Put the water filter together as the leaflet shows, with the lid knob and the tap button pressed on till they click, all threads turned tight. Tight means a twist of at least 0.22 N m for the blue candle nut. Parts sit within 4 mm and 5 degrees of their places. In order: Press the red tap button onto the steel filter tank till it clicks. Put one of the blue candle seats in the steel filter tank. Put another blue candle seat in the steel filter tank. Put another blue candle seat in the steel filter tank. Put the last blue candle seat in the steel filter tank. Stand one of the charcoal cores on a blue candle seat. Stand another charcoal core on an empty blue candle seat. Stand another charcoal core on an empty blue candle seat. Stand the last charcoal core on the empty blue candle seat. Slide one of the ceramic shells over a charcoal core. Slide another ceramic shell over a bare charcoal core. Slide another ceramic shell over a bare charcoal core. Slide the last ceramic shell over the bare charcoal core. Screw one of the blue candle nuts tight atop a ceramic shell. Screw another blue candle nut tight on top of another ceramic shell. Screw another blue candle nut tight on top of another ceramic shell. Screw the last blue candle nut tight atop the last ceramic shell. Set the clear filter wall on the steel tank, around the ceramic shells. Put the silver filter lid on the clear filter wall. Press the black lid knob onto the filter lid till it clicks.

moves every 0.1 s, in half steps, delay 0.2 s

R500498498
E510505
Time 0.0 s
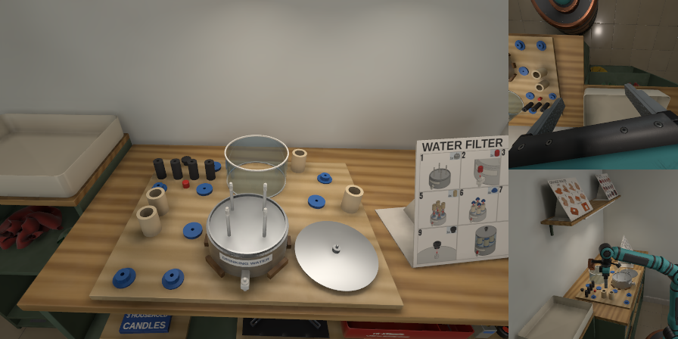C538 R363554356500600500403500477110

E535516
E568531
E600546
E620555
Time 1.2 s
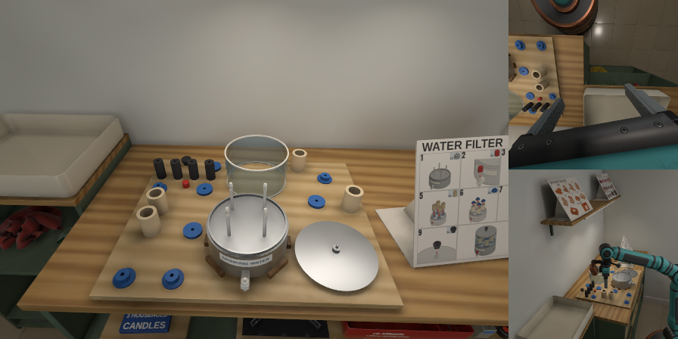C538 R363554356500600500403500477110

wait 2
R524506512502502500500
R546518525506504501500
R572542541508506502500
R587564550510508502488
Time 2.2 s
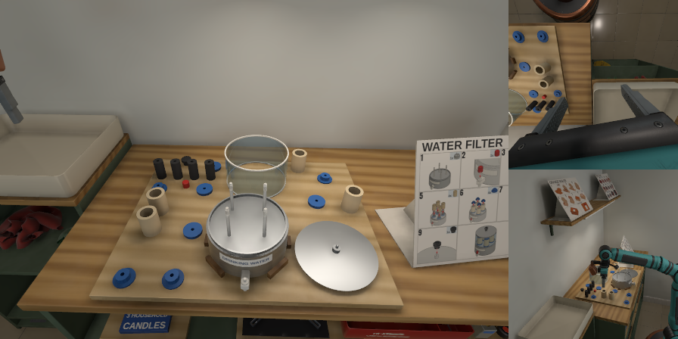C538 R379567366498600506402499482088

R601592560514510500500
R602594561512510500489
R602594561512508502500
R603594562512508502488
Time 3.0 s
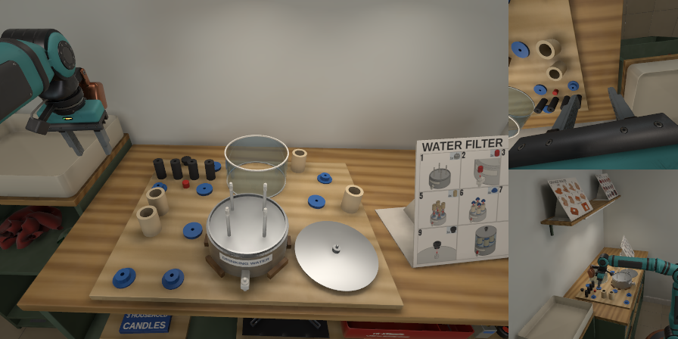C538 R408594385497598518400499491044

R602594561512508499500
R601594562512508499500
R601594561514508499500
R600592560514510499500
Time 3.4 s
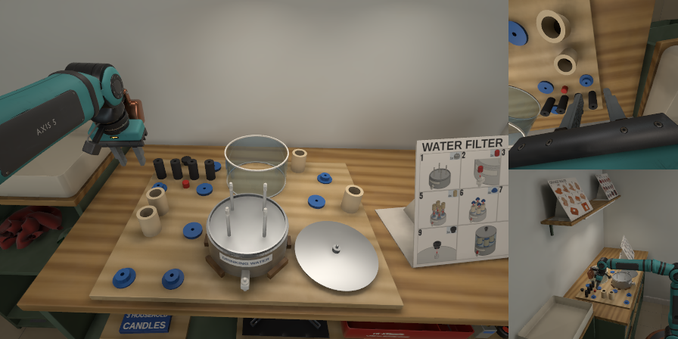C538 R426611396499597525400499496038

R598590561512508498500
R593586555512508498500
R576574546510506500500
R556556534508506500500
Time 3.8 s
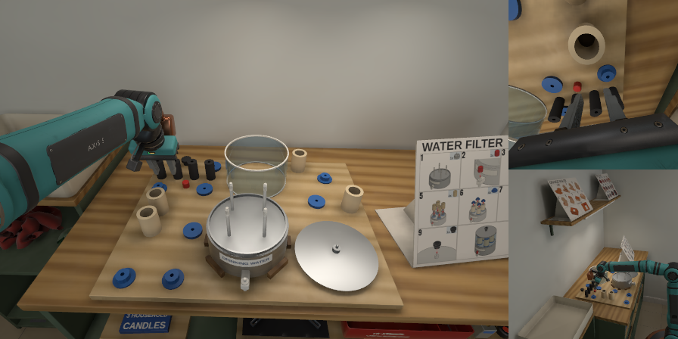C538 R441626405500595531400500501038

R534534517
hold
R504504502
hold
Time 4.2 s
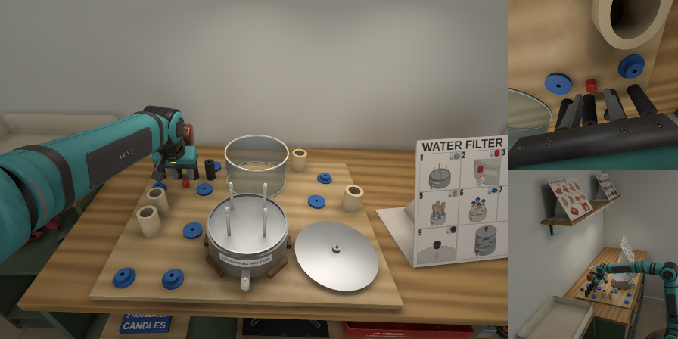C538 R449633409500594534400499503038

hold
hold
hold
R498494496
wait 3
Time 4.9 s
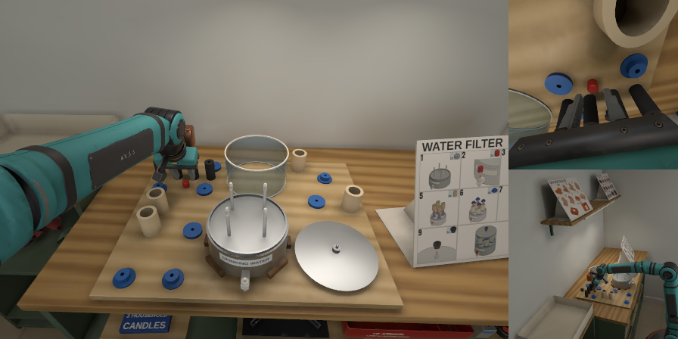C538 R449633410501594534400500503038

hold
R498510496
R496522496
R496530496
R496530498
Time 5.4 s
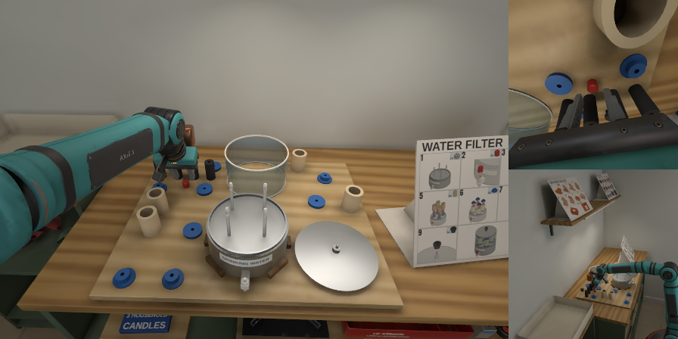C538 R449633409501594534400500503038

R498526498
R498518498
hold
hold
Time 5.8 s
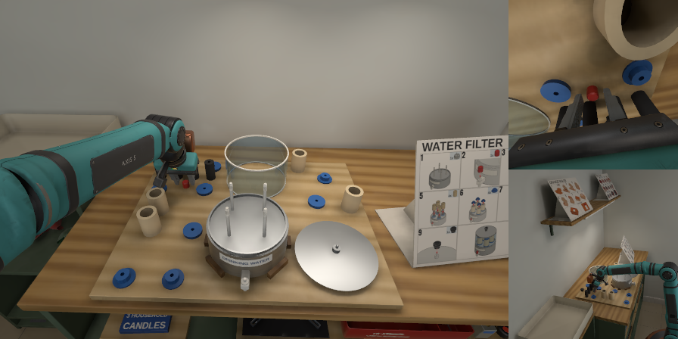C538 R448639409501594534400500503038

hold
R500498498500500500472
hold
R500498498
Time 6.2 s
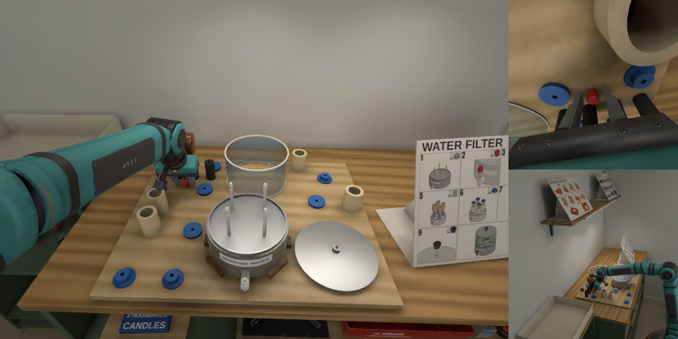C538 R448640409501594534400500503038

hold
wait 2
R498472498
R498440498
R498400496
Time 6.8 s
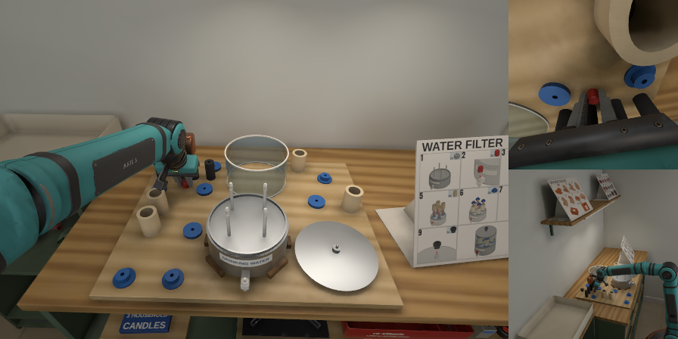C538 R448640409501594534400499503021

R502374492
R515372467
R532384439
R551406408
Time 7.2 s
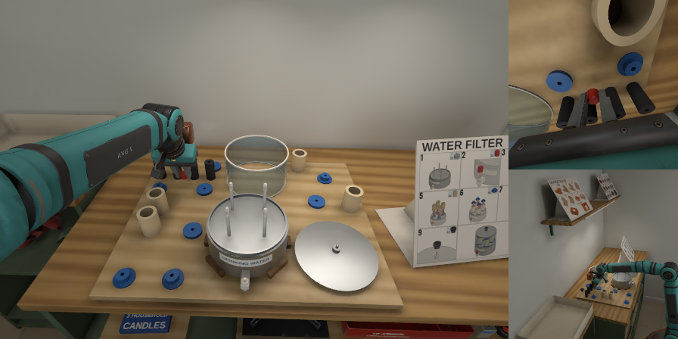C538 R449626409501594534400500503021

R562422388
R568434376
R570440372
R570442372
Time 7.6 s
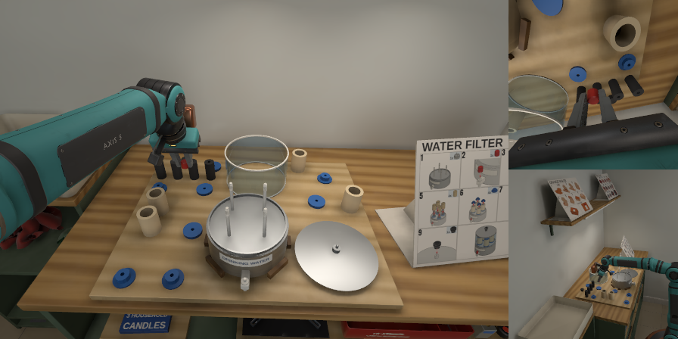C538 R456611396500594535400499503021

R570442372
R570442370
R570444370
R570444370
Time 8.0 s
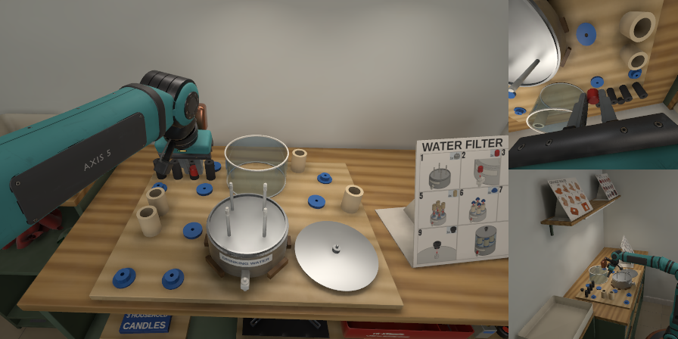C538 R468602376500594535400499503021

R572448370
R572462366
R574482365
R570518372
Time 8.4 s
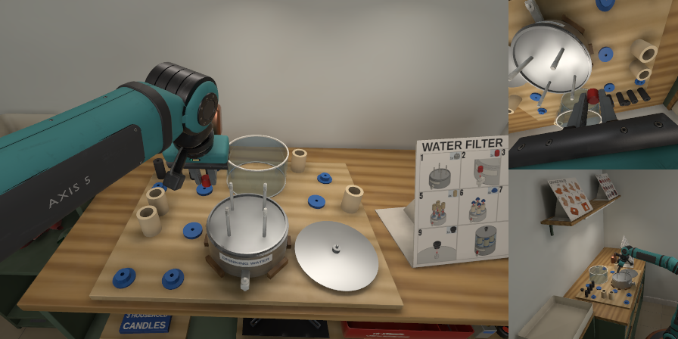C538 R479594356500594535400499503021

R564552382
R559586396
R551606408
R538622431
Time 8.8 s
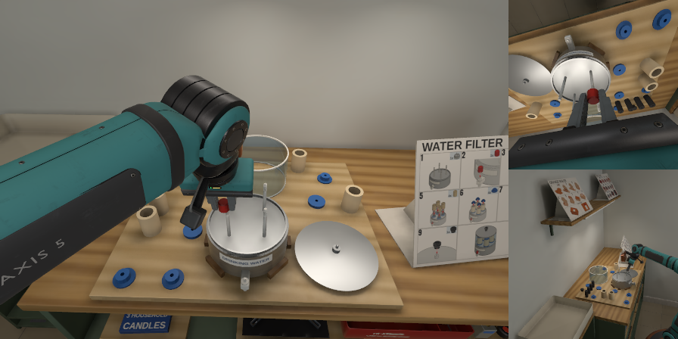C538 R490597336500594535400499503021

R526628451
R513612472
R507590484
R502554492500500498500
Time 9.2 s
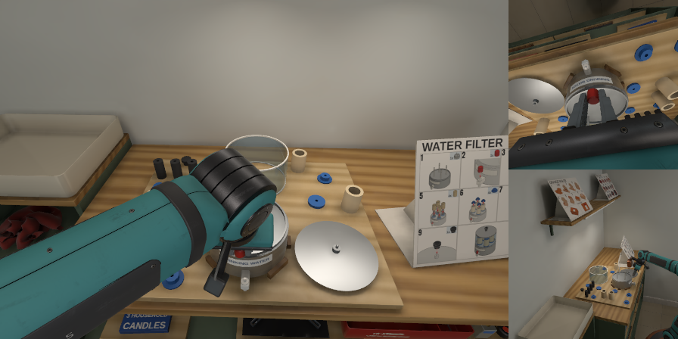C538 R496616326500594534400499503021

hold
hold
hold
hold
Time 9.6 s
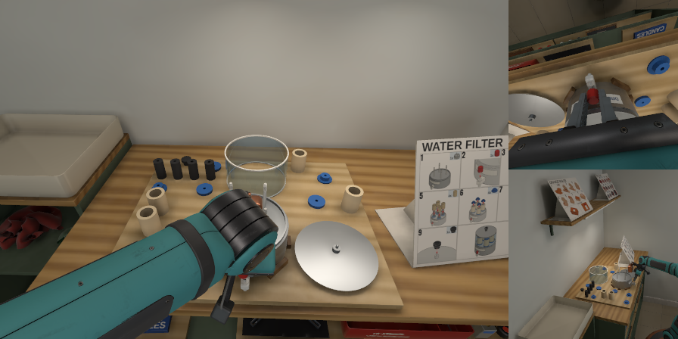C538 R496625325501594534400500503021

hold
hold
R500500498
hold
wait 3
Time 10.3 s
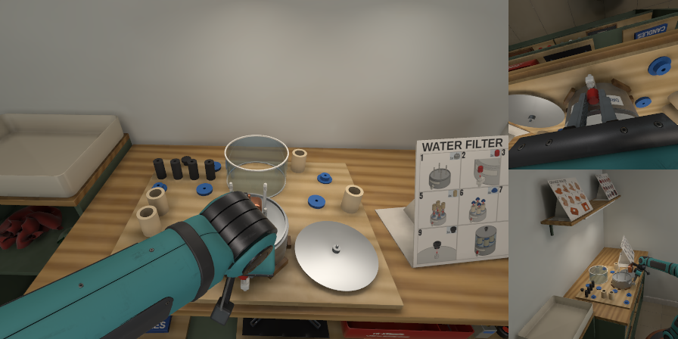C538 R496625325501594534400500503021

R502506498
R504512496
R504518496
R502518496
R500516498
R500514498
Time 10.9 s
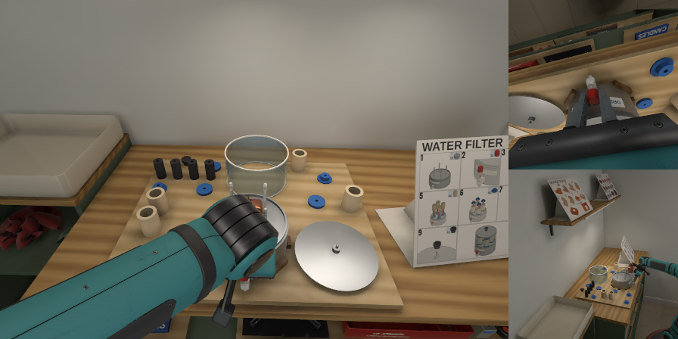C538 R497627325501594534400500503021

R500512500
R500510500
R500506500
hold
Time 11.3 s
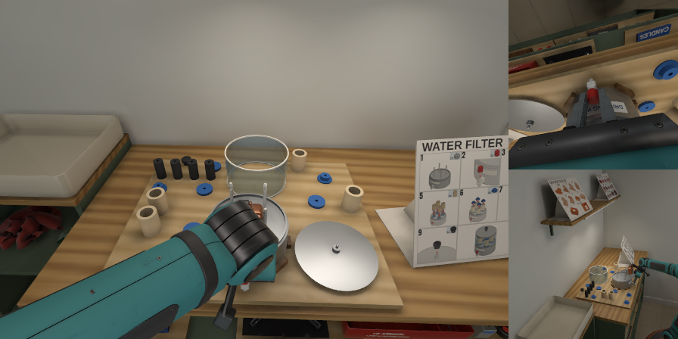C538 R497630325501594534400500503021

hold
R500508500
R500512502
R500518502
R500524504
R500530504
R500532506
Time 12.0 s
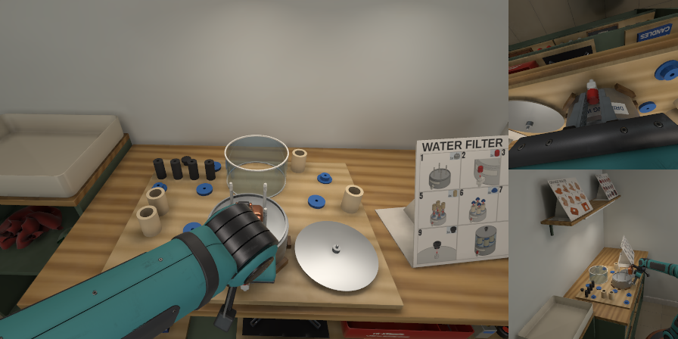C538 R497630325501594535400500503021

hold
R500532506
hold
hold
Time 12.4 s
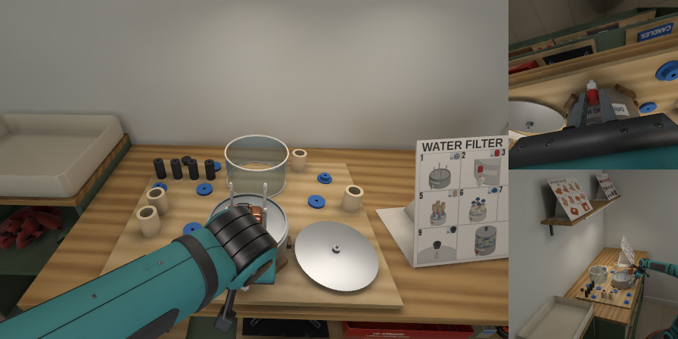C538 R497631325502594535400501504021

hold
R500520504
R500510502
R500502500
R500496498
R498494498
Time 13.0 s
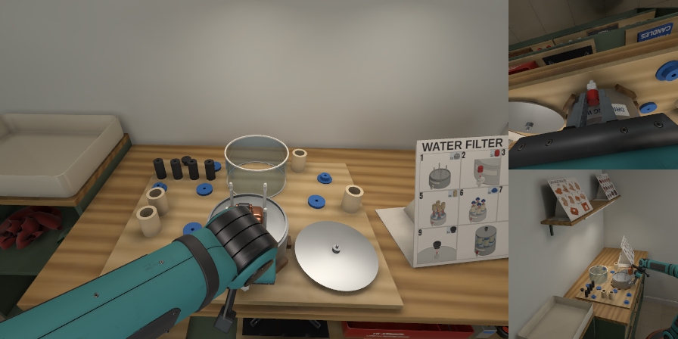C538 R497631325501594535400500504021

hold
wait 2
R500494498500498500517
hold
hold
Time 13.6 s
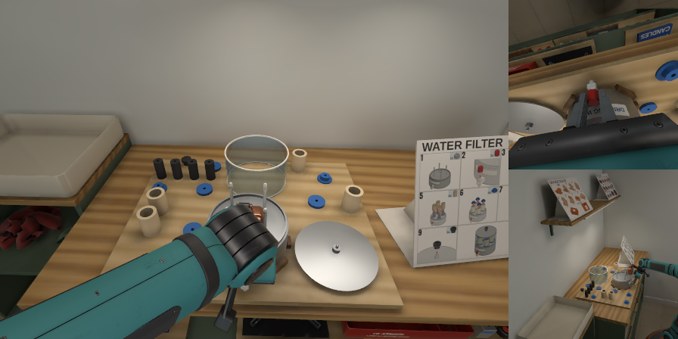C538 R497631325501594534400500504031

R500498496500500500500
R498480498
R498448498
R496412506500498500500
R493384522498494500500
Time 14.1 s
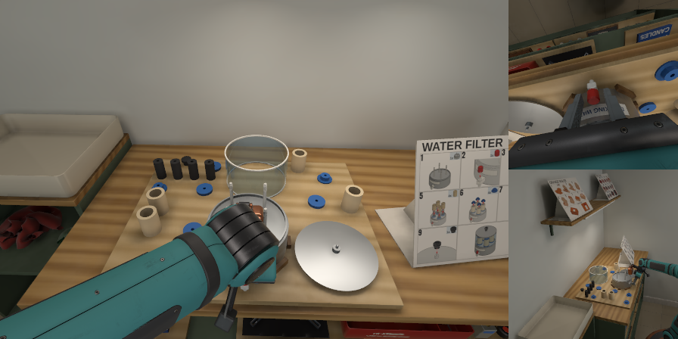C538 R497629325501594534400500503038

R487372542496488500500
R481368562494484500500
R474378578492480500500
R470392596492476500500
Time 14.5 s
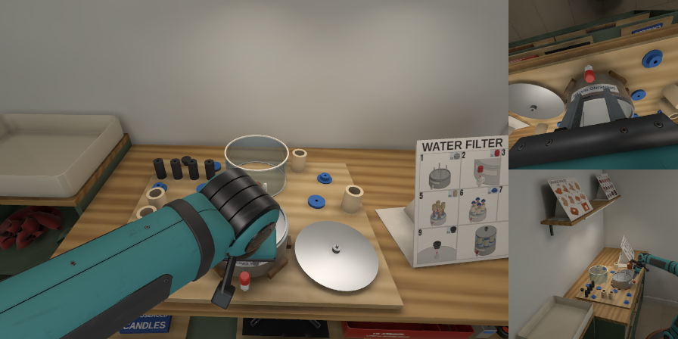C538 R496612329500594533400500499038

R465418611490472500506
R462450628488466499500
R458476636488464499511
R457492643488462498500
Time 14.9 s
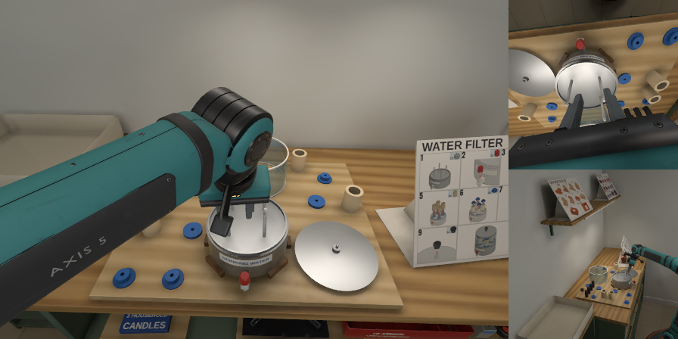C538 R491596344497596528401500487044

R457502644488462498504
R458514644488462497500
R458524644489464496505
R457530642489464496500
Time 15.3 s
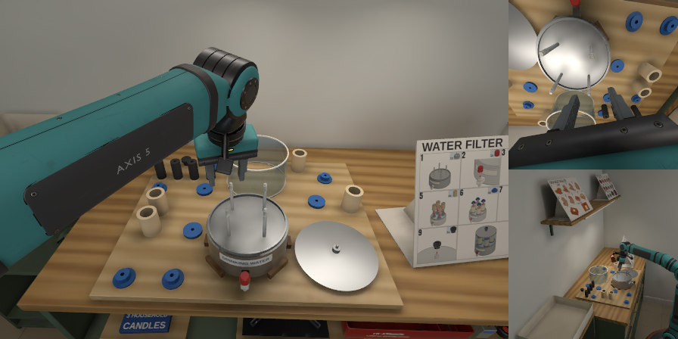C538 R485595366493598520406500467053

R458532641490464493504
R459532641490462493500
R460534640491462492500
R460534643491464492500
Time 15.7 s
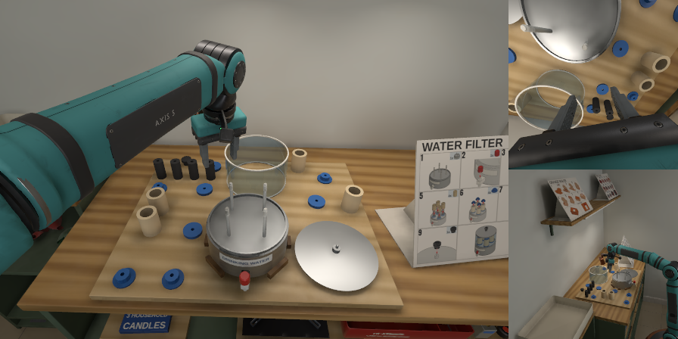C538 R479600389493599512414500449062

R459536640490464493500
R460540639491464493500
R463554629492466493503
R469572614494470492500
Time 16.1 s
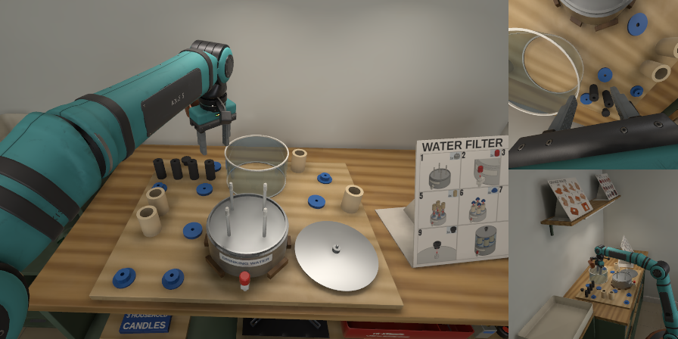C538 R473605411496600505426500433062

R475580590496476493500
R482576561498484494500
R489556537
R494532518500496500500
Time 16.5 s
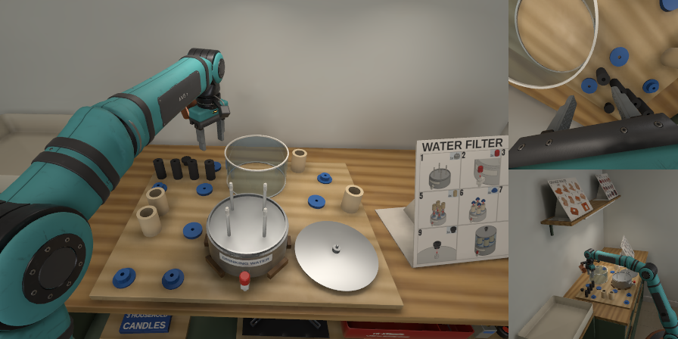C538 R468617429499600500438500422065

R496514505500498500500
hold
hold
R499496498
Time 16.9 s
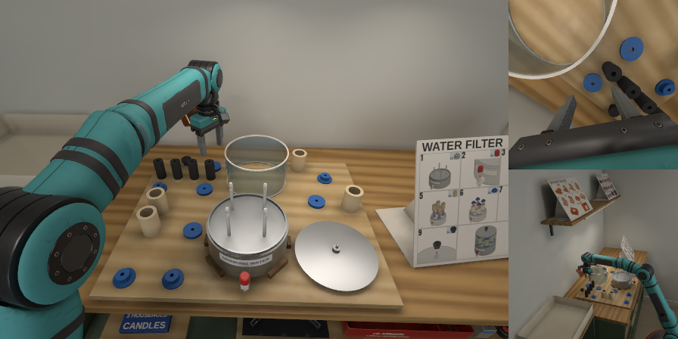C538 R468623433500600500440500420065

hold
R499504498
R497520500
R497538500
R497554500
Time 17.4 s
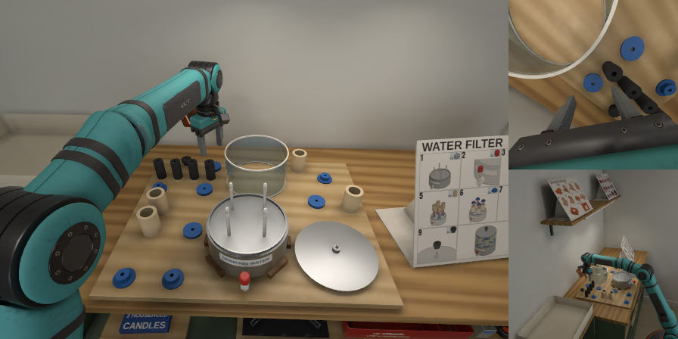C538 R468624433500600500440500420065

R497560500
R499560498
R499554498
R498546497
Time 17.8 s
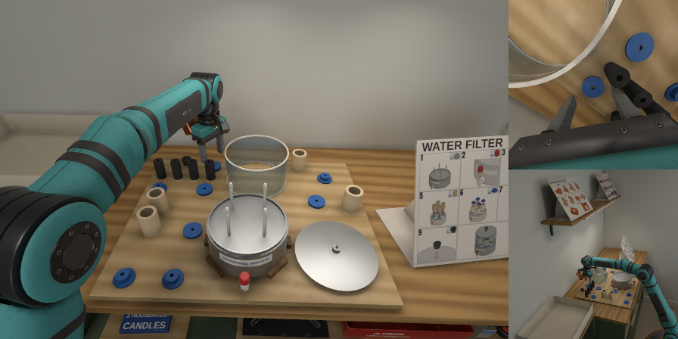C538 R467633433500600500440500420065

R499536498
R498526497
R499516498
hold
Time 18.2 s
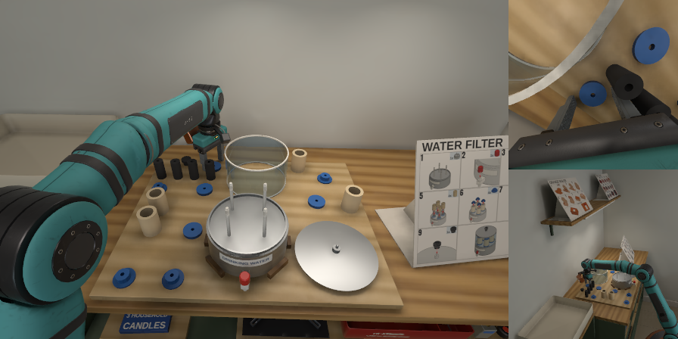C538 R467640433500600500440500420065

hold
hold
R498498497500500500477
hold
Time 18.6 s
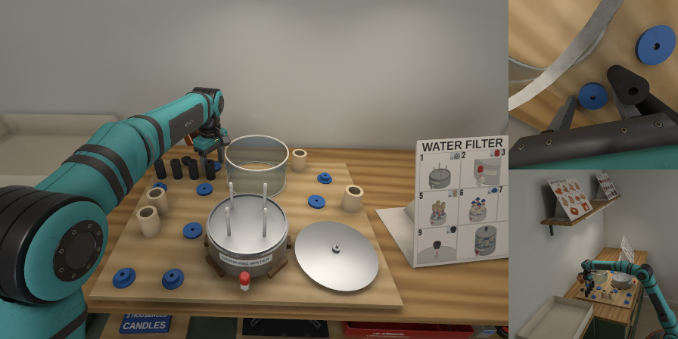C538 R467641433500600500440500420065

hold
hold
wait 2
R499472498500500500490
R499444498
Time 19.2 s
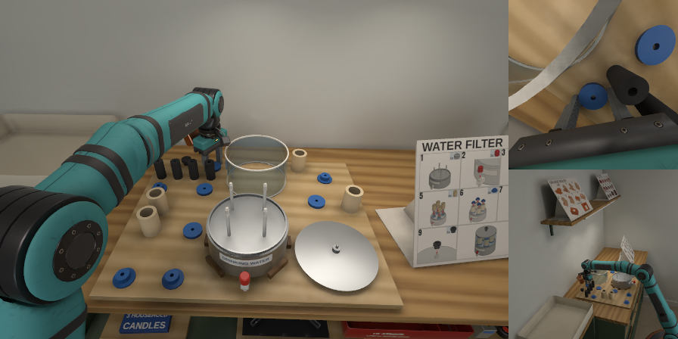C538 R467641433500600500440500420049

R500408497
R500382493
R506370478
R510370457502502499500
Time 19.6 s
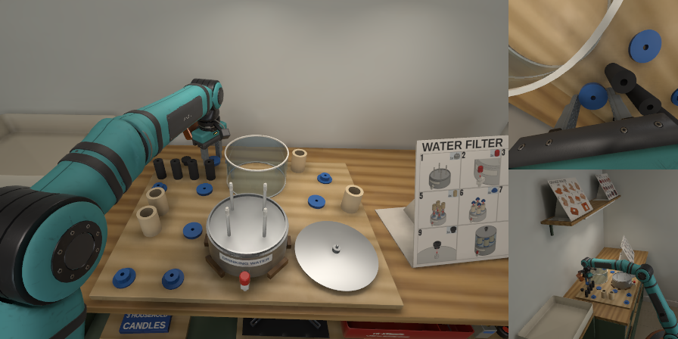C538 R467630433500600500440499420049

R520380430
R526396408500504500500
R533418387500504500500
R535438375500504500500
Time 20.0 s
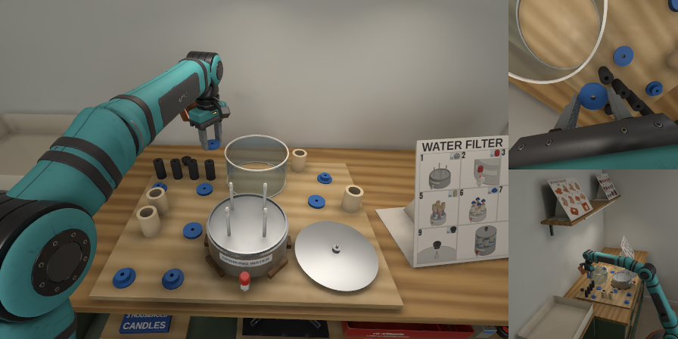C538 R470611425500600500439500421049

R538452367500504500500
R538458364500506500500
R539460362
R538460362499506498500
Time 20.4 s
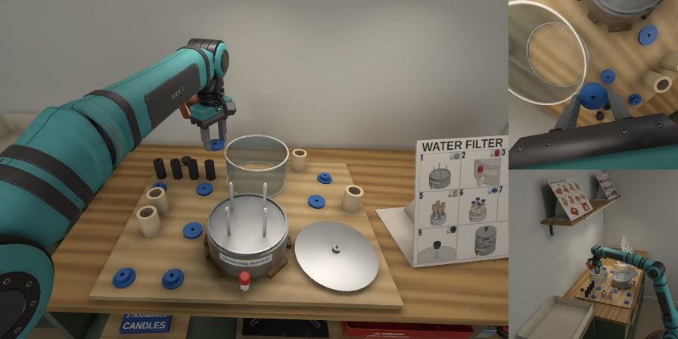C538 R476603405500600501437500422049

R540460362
R539462362499506498500
R539472366
R534484374500504500500
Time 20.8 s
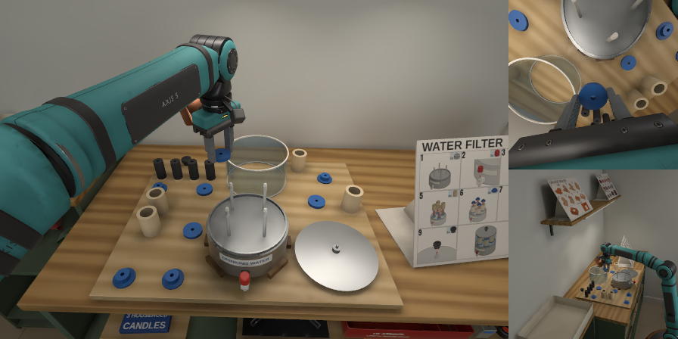C538 R482597384500600500435500424049

R527502400500504500500
R517518432
R509520462
hold
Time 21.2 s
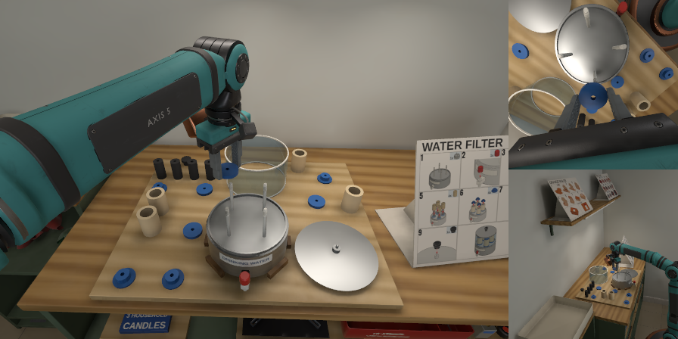C538 R487597367500600501434500425049

hold
hold
hold
hold
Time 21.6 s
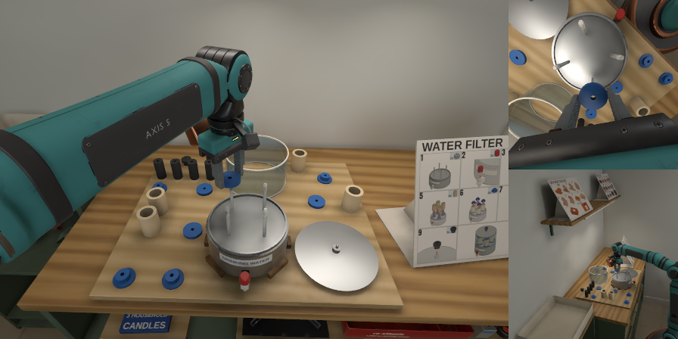C538 R488599365500600500433500426049

R499504496
R500508497
R500512497
R500510497
hold
R497504497
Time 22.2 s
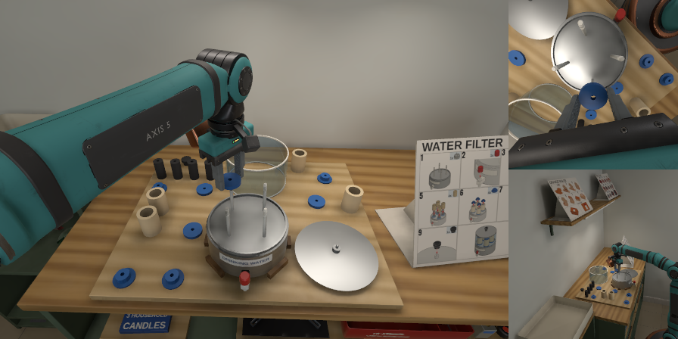C538 R488600365500600500433500426049

hold
hold
hold
R497518497
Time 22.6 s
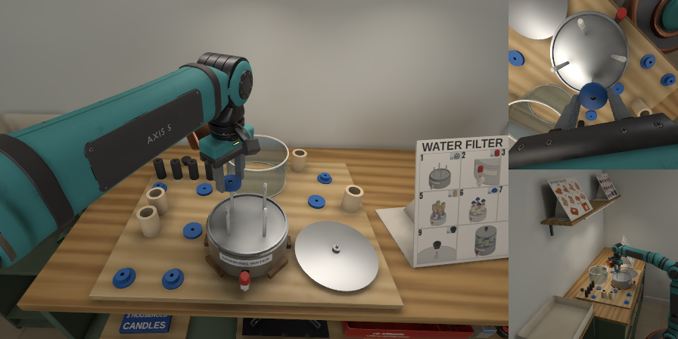C538 R488601365500600500433500426049

R497540497
R497566497
R499582499
R500582497
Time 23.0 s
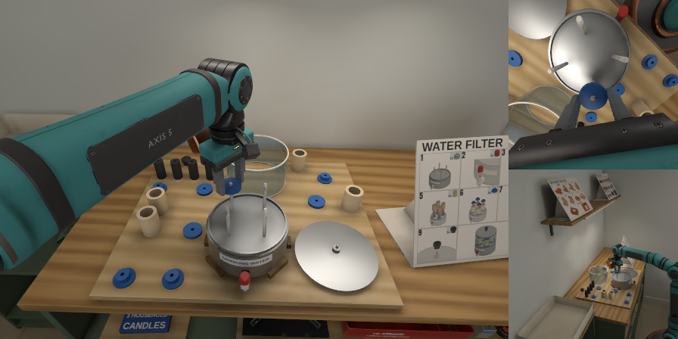C538 R488606365500600500433500426049

R500574497
R499556496500500500500
R497538497500500500515
R497520497
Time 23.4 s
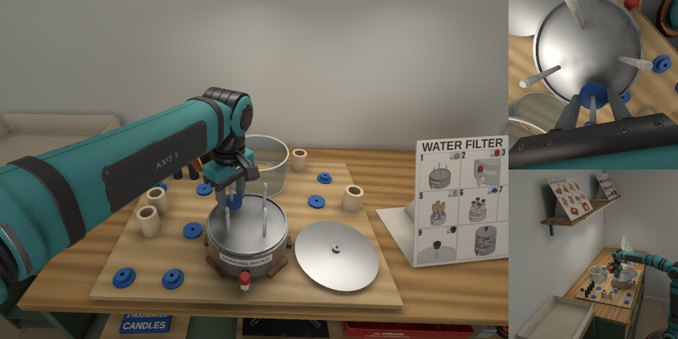C538 R488617365500600500433500426049

hold
hold
hold
R499498499
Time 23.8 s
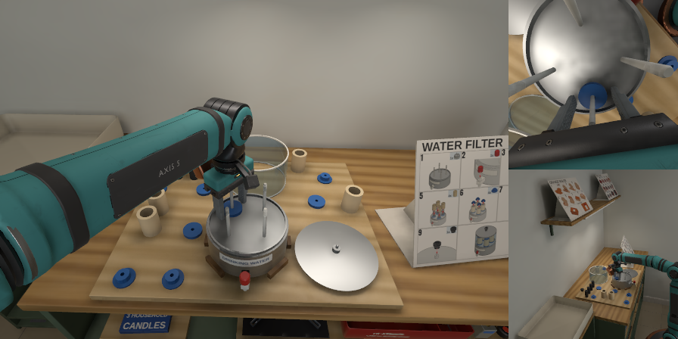C538 R488621365500600500433500426064

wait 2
R497466497
R493434498
R483396496
R469380495
R449392494
